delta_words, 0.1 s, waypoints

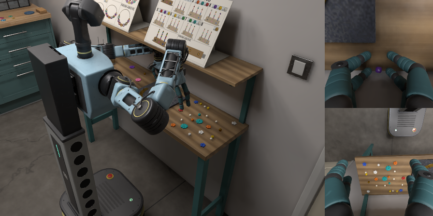R 52 635 957, -1 100 0, -65 0 76, 112, tips 19 -66 131, 19 66 131, -19 66 131, -19 -66 131. L -6 889 1579, 8 99 6, -67 0 74, 28, tips 19 22 131, 19 -22 131, -19 -22 131, -19 22 131. Base. Camera 1706, 0 58 81, 100 -1 0

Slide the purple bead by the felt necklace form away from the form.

R right 0 tipaway 0r500500500 L right 5 up 1 away 5 tipaway 3 tipright 3t500500500i500499500m500500500r500500500 B500500499
